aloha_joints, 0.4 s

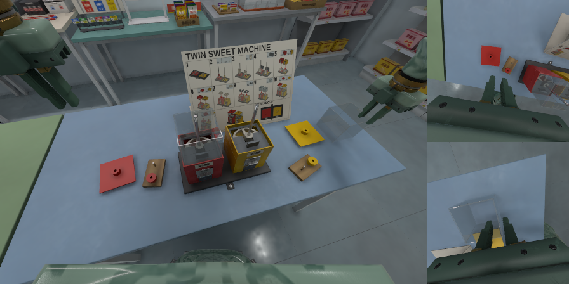R joints 118 60 -122 66 -103 93 48, 550 -518 125, 0 0 -100, -96 -28 0, 23. L joints 124 62 -86 116 -120 135 21, 418 289 302, -1 0 -100, 25 -97 0, 14. Torso joints 254. Base. Head 0 54. Camera 175 0 499, 59 0 -81, 0 -100 0
[2.162, 1.085, -1.503, 2.025, -2.094, 2.365, 0.371, 0.12, 2.055, 1.042, -2.129, 1.144, -1.793, 1.616, 0.838, 0.21, 0.254, 0.000, 0.000, 0.000, 0.001, 0.941]

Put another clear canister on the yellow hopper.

[2.162, 1.086, -1.503, 2.026, -2.093, 2.365, 0.371, 0.12, 1.958, 1.045, -2.101, 1.141, -1.769, 1.512, 0.882, 0.21, 0.254, 0.000, 0.000, 0.000, 0.001, 0.941]
